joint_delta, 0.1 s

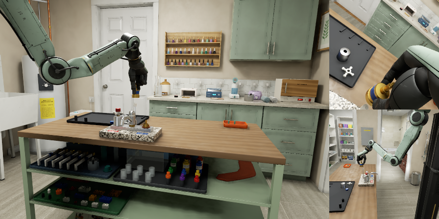R joints 35 19 101 23 -90 -34, 602 -243 1050, 1 0 -100, 99 10 1, 15, tips 20 32 148, 20 79 150, 8 54 76, -13 52 68. Torso joints 796. Base. Camera -402 -769 1143, 93 34 -17, 34 -94 2

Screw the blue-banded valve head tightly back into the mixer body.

R558498478526502447485t502520494i503480494m500500501r500500500
